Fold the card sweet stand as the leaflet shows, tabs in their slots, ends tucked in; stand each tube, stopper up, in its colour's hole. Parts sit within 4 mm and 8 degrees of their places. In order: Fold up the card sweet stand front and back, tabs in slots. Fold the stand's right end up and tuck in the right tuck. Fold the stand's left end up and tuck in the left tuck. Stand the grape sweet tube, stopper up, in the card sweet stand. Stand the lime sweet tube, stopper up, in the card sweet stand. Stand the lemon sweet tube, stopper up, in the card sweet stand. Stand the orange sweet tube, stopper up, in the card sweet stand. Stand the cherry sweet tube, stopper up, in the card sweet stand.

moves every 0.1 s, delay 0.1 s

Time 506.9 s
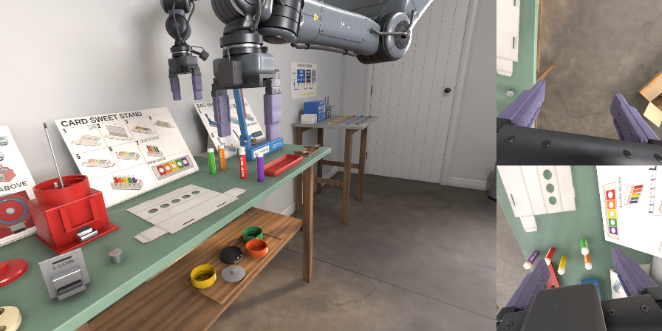C517 R445509476500600500419500558094e448404541 L495524364500600500582500442094e573481409

hold
R500497500 L500497500
R500490500e500491500 L500490500e500491500
R500482500e500482500 L500482500e500482500
R499477500e500478500 L499477500e500478500
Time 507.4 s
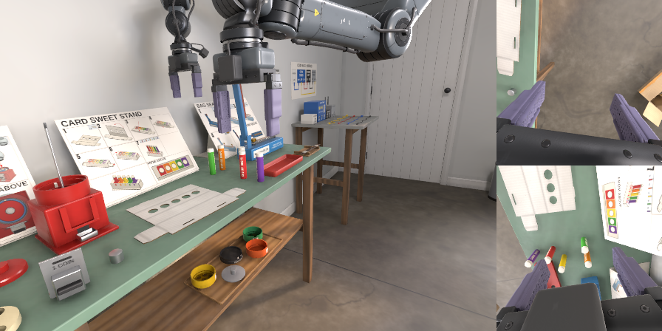C517 R445506476500600500419500558094e448403541 L495520364500600500582500442094e573480409

R500478500e500479501 L500478500e500479500
R501482500e500480499 L500481500e500479500
R500489500e499484498 L500488500e500484500
hold
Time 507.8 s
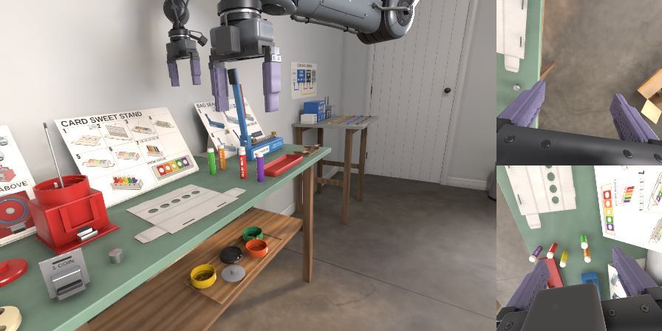C517 R445498476500600500419500558094e448393541 L495512363500600500582500442094e573470409

hold
hold
hold
R500499500
hold
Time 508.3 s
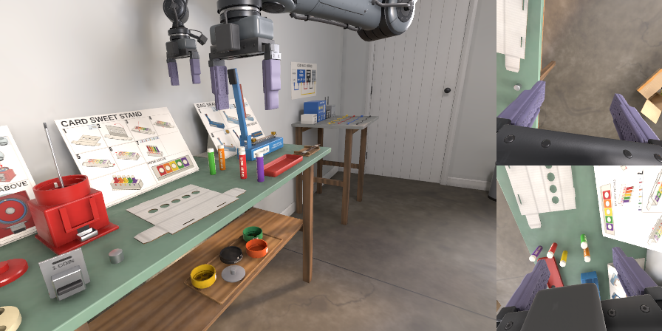C517 R445497476500600500419500558094e448392540 L495511364500600500582500442094e573468409

L500498498498501500500
L499494494496503500500
L498490490493506499500
L498486487490508499500
L498483485487510499500
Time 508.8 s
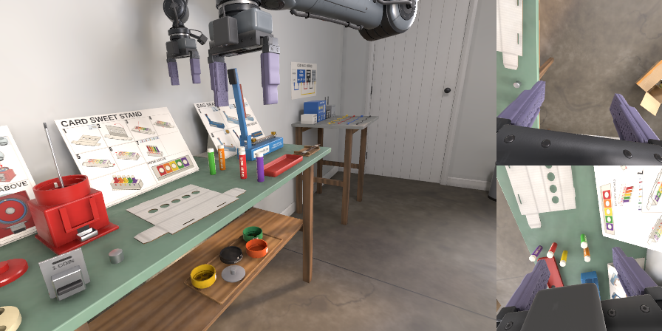C517 R445497476500600500419500558094e448392541 L494509361500600494579496439094e573468407

L497480484484513498500
L496477484482516496500
L496476485480518495500
L496476487479520494500
